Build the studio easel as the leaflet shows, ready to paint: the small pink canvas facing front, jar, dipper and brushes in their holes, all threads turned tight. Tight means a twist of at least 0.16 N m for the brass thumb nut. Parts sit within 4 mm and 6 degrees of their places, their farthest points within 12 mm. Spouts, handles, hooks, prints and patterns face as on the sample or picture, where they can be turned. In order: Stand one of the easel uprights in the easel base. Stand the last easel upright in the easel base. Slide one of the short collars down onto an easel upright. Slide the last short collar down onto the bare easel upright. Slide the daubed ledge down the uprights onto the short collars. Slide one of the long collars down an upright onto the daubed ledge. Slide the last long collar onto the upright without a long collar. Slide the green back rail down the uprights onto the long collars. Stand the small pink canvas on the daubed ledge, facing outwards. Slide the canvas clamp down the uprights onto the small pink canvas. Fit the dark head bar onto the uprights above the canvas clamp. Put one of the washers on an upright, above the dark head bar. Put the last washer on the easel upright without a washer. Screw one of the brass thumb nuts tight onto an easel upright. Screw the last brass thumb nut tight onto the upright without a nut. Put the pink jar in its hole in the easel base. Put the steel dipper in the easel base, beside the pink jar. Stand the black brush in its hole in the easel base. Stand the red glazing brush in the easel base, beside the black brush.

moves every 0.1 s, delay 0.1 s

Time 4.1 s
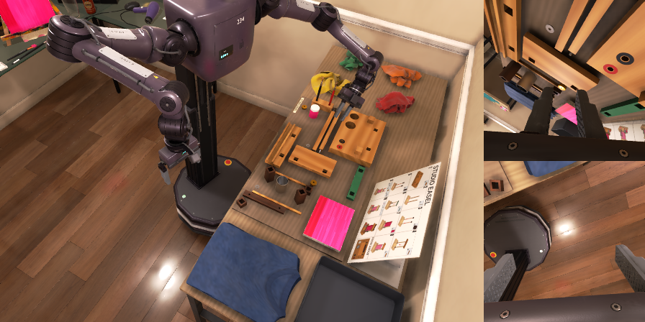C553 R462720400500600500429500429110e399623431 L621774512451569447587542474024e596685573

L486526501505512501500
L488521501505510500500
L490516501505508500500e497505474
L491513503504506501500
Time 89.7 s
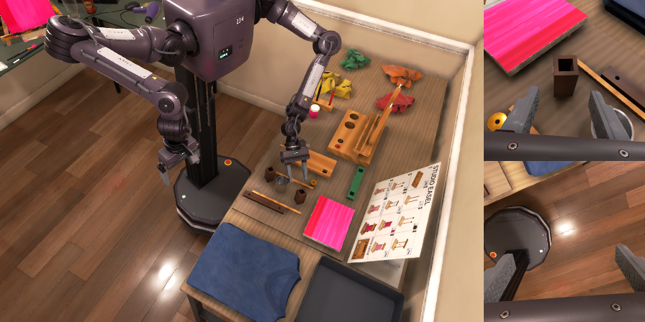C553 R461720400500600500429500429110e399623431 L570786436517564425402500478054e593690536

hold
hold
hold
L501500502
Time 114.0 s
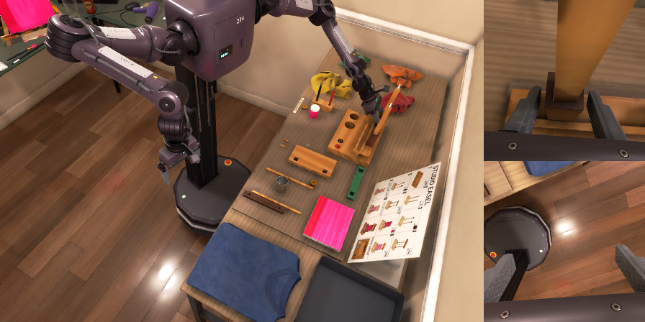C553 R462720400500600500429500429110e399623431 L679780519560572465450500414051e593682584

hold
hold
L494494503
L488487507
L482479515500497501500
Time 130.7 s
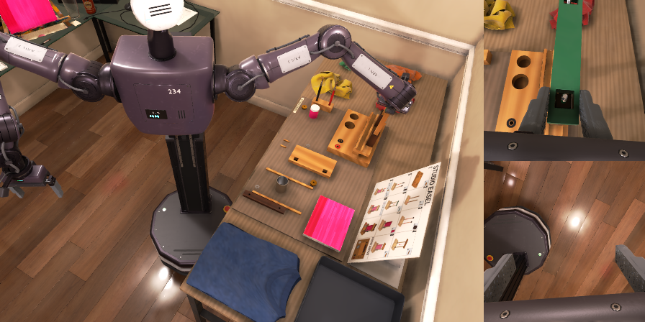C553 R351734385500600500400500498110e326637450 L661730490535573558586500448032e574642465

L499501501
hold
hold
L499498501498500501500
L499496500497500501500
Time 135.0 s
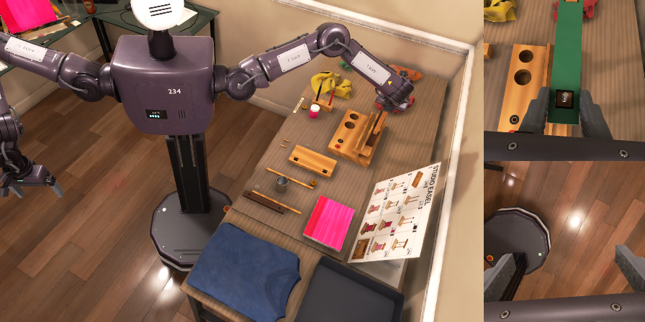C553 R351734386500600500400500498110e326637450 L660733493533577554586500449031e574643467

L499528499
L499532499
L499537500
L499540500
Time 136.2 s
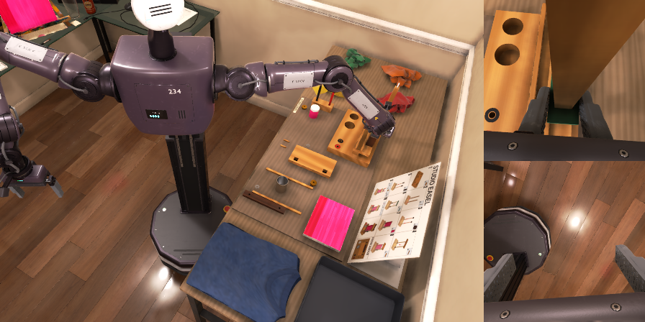C553 R351734386500600500400500498110e326637450 L660768492533577555586500449031e581665457

hold
hold
hold
hold
L499500500499500500500
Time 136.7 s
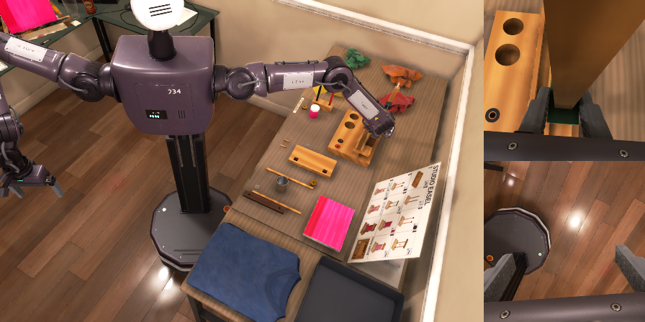C553 R351734386500600500400500498110e326637450 L660768492532577555586500449031e581666457

hold
hold
hold
hold
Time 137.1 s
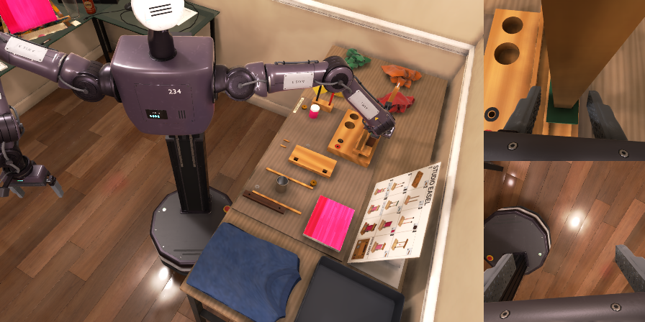C553 R351734386500600500400500498110e326637450 L661768492532578554586500449050e581666457

L498499501
hold
L498496499
L496491495
L492486488500499500500
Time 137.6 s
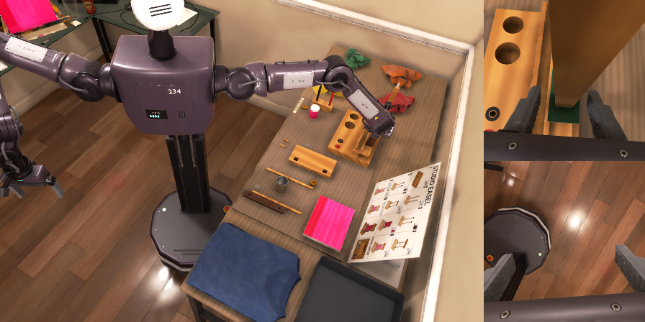C553 R351734386500600500400500498110e326637450 L660768491532578554586500449050e580665457

L486483480499498501500
L479487471496496502500
L472496464493493504500
L466504460489490506500
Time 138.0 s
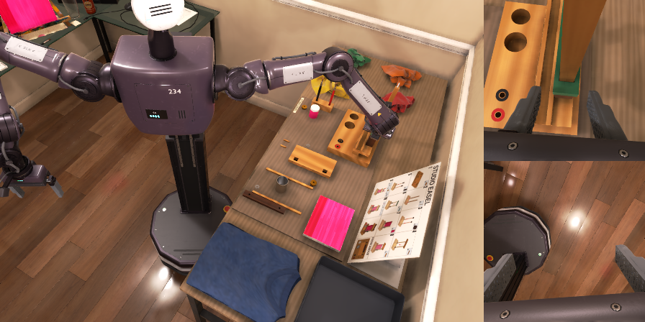C553 R351734386500600500400500498110e326637450 L654762483529580553588500452050e579658461

L461510459486486508500e498500509
L459512459484484510500
L457511459482482511500
L456509459481481512500
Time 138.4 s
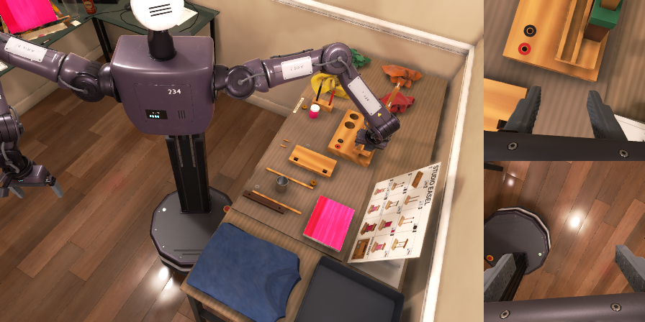C553 R351734385500600500400500498110e326637450 L637766465510591540595504469050e578657465

L456508457481481512500
L457508457482482512500
L457509457482483513500
L459508459483484512500
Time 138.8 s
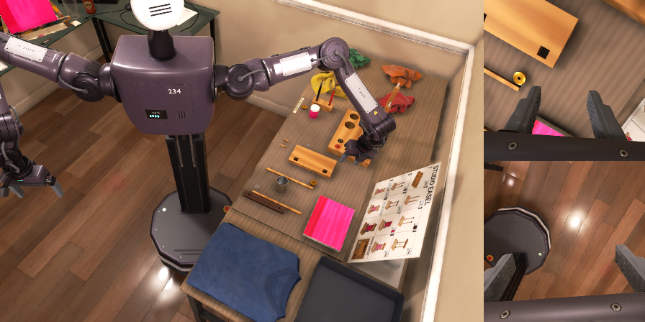C553 R351734386500600500400500498110e326637450 L618769446484598514598517494050e577657470

L462506464486487511500
L468504473489490509500
L477502483492494506500
L487500492496497503500
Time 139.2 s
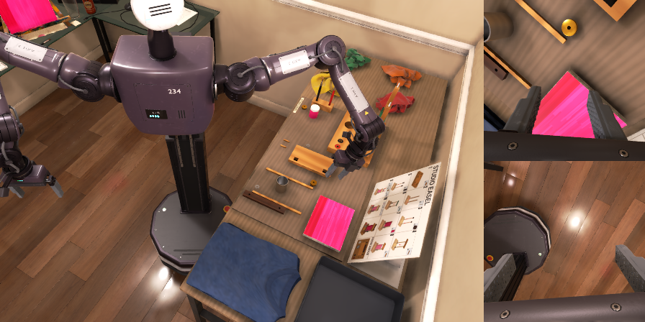C553 R351734386500600500400500498110e326637450 L601773431467594489594533508050e576659476

L495500497
L498500500
hold
hold
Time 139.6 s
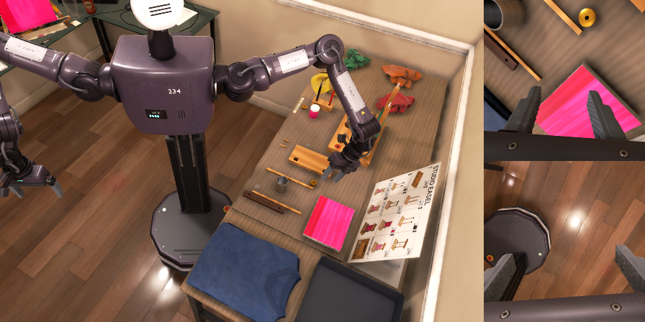C553 R351734385500600500400500498110e326637450 L597773429465593485593536510050e575659477

hold
hold
L500499501
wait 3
B497502504
B488509518
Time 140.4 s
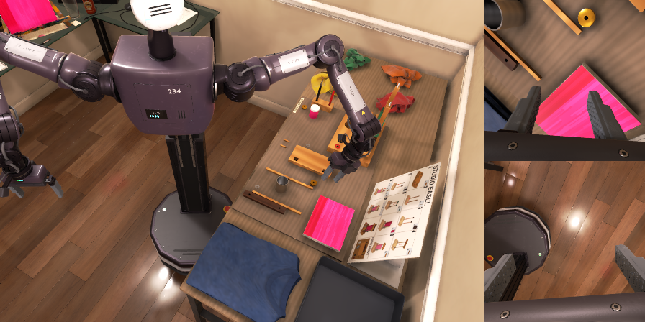C553 R351734385500600500400500498110e326637450 L598773429465593485593536510050e575659477

B475518535
L503501506 B464525550
B457529558
B456530559
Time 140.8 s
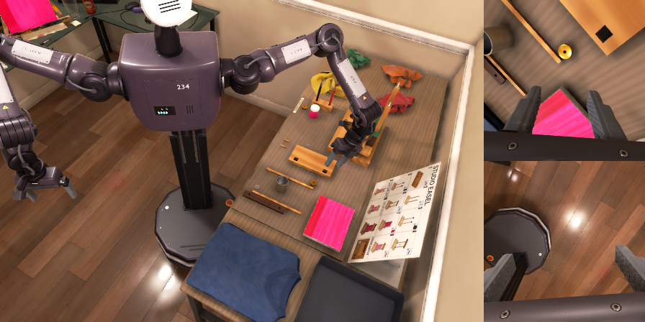C553 R364735385501600500401501489110e335636449 L606772452467593483591536519050e580659499

B461527554
B471520542
B483511525
hold
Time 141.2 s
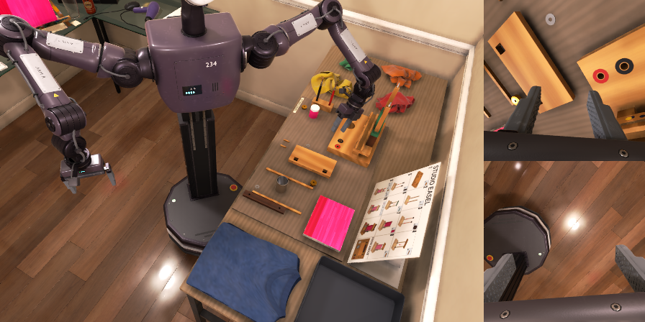C553 R392733393500600499404499472110e351637447 L619773499470592476587537533050e584659538

hold
hold
hold
hold
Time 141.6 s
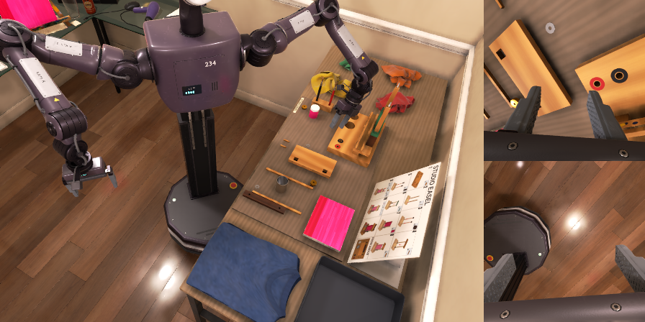C553 R392735391500600500404501471110e352637447 L618772499471593476587536534050e584659541

hold
hold
hold
hold
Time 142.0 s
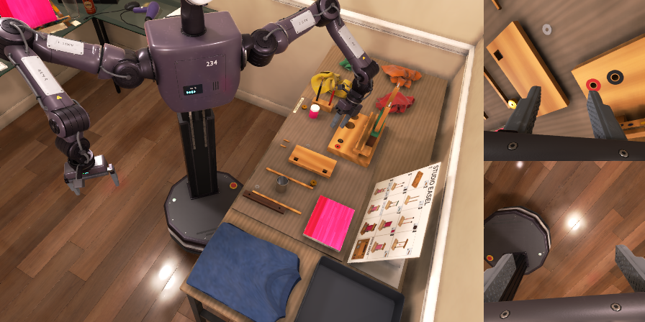C553 R393733392500600500404500471110e352636447 L619773501470592476586537534050e584659541

L499499499
L500499498500500500540
L501499492500500500540
L503499480500500501540
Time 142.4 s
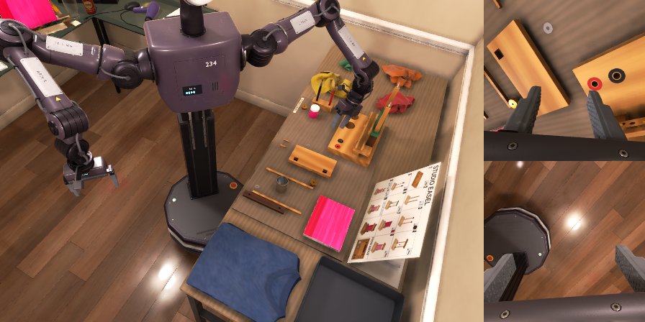C553 R393734392500600500404500471110e352637447 L619773500470593476587536534050e584659541

L504497463499501503540
L503496449498501506540
L499497441498501510537
L496499437496499514500
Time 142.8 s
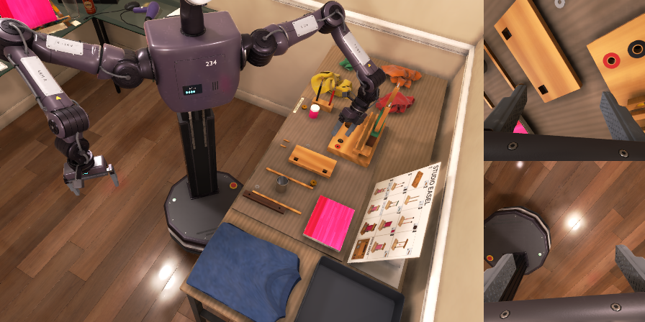C553 R393734392500600500404500471110e352637447 L620772485465591475585541533088e590663533

L495501436493494518500
L495503440490490519500
L495505449489488517500
L496506457489487516500
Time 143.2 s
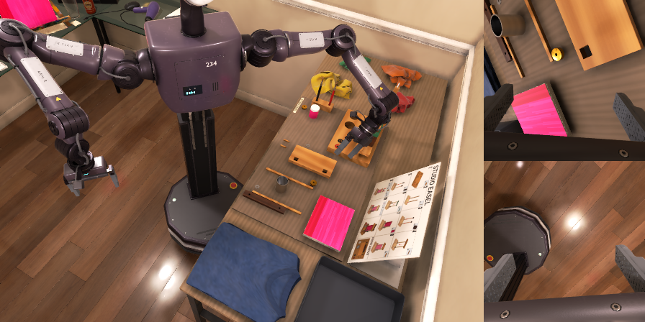C553 R393734392500600500404500471110e352636448 L617773456446576465568565534110e598674513

L497505465490487514500
L497504474491488511500
L498503480491489509500
L498502482491490508500
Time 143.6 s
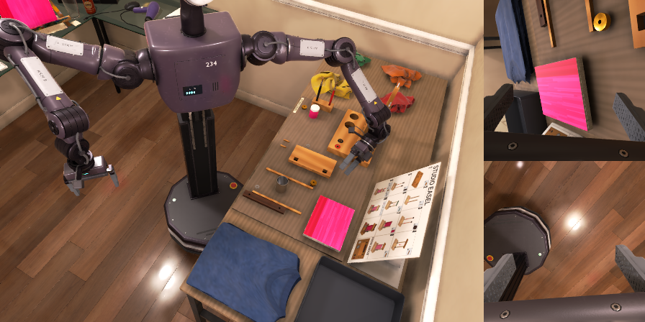C553 R393734392500600500404500471110e352636448 L615776440439557445545582535110e598681509

L499502482492490508500
L498503480490488509500
L497505479487485510500
L497506482487485510500
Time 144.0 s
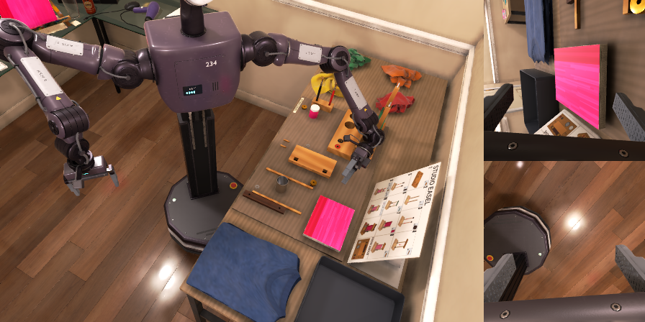C553 R393734392500600500404500471110e352636448 L614777431442540429527592529110e595692510

L498503488489488508500
L498501493492492505500
L499500497496495502500
L499499499
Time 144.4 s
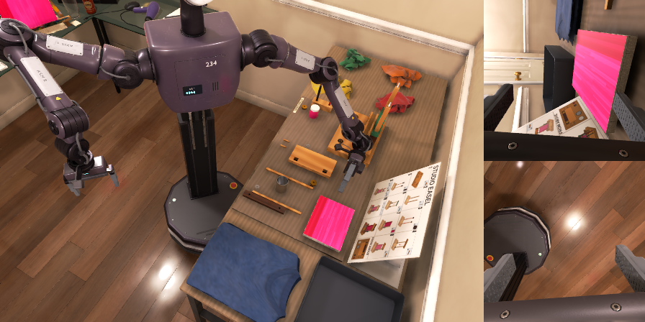C553 R393734392500600500404500471110e352636448 L613780425452521415510598518110e589705513

L499499500499500500500
hold
hold
hold
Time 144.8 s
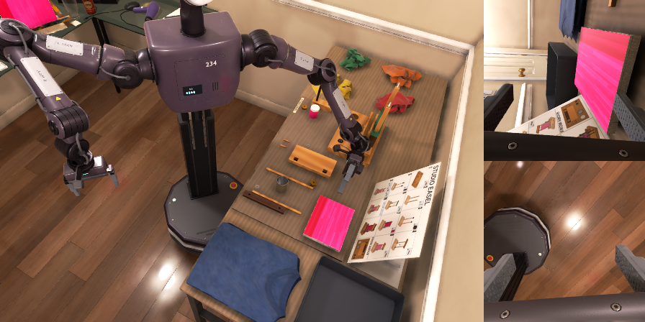C553 R393734392500600500404500471110e352636448 L613780425453519414509598517110e588707513

hold
L499498500
hold
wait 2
L498503498
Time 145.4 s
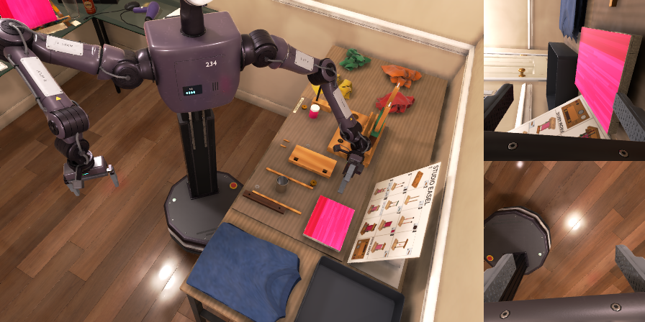C553 R393734392500600500404500471110e352636448 L613780425453519414509598517110e588706513

L497508494
L494514489
L492518486
L494518489500499501500
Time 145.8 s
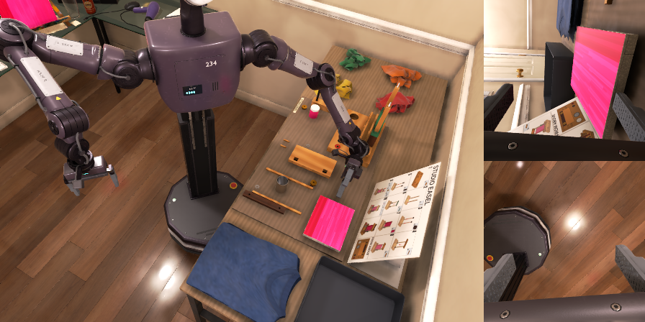C553 R393734392500600500404500471110e352636448 L611785421453519414509598516110e587710510

L496515493
L497510497
L498505500
hold
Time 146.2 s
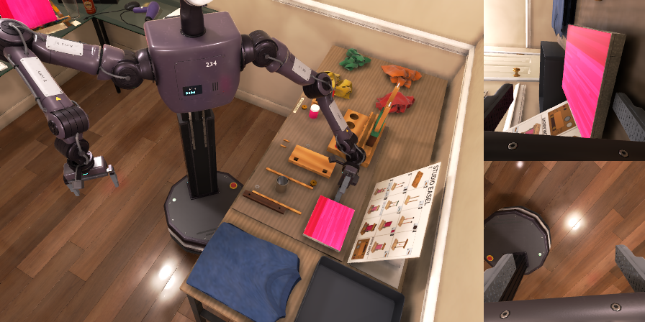C553 R393734392500600500404500471110e352636448 L610791418453518413508598516110e584715503

hold
hold
L499499499
L498499498500501499500
L497499496
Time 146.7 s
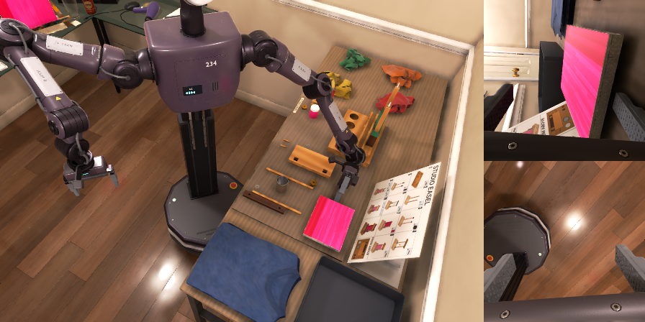C553 R393734392500600500404500471110e352636448 L609791418453519414509598517110e584716503

L496499494
L495500492
L495500492
L495499493
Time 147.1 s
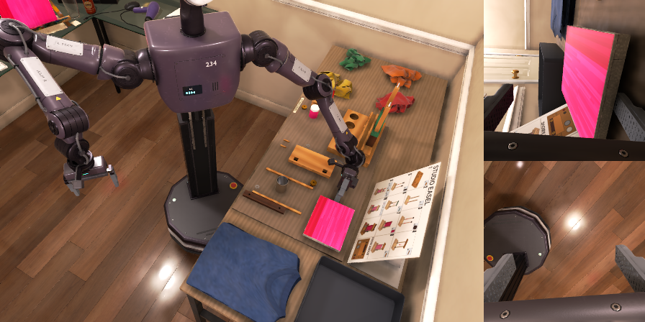C553 R393734392500600500404500471110e352636448 L608791415453519414509598517110e584716501

L496499494
hold
hold
L499499501500500500460
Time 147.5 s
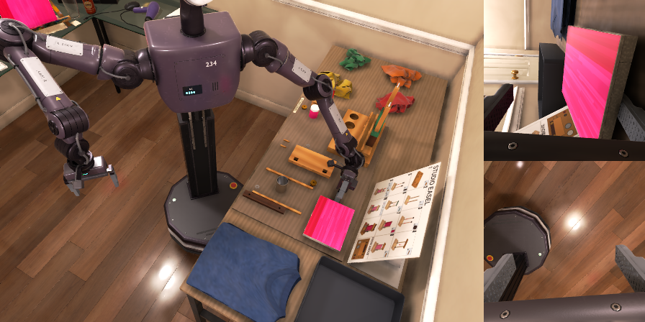C553 R393734392500600500404500471110e352636448 L607791413453519414509598517110e584716501

L499499501500500500460
L499499501500500500460
hold
L499499500500500500460
L499499500500500500460
L499499501500500500460
